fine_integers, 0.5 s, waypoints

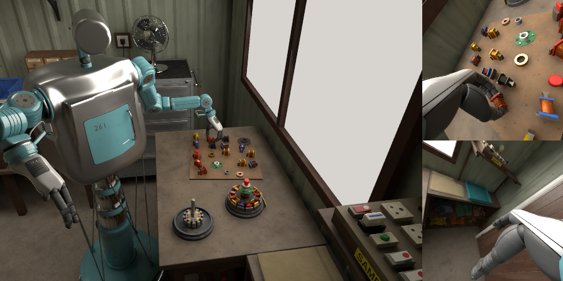R 451 -375 437, 0 0 -100, 100 0 0, 96, tips 15 -12 123, 21 106 124, 4 106 125. L 158 601 44, -25 -7 -96, -93 -25 26, 30, tips 15 -23 125, 24 -69 125, 6 -68 125. Base. Camera 1038 -567 960, -51 67 -54, 79 62 2
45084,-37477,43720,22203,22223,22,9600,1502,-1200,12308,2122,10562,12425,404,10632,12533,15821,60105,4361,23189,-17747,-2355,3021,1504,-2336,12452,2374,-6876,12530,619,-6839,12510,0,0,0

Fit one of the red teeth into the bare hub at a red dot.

45134,-37435,43705,22204,22209,4,9600,1500,-1198,12308,2123,10560,12426,403,10630,12534,16136,59676,6161,23189,-17894,-2386,1511,1625,-4024,12017,2278,-6076,12328,627,-6031,12296,0,-18,-8
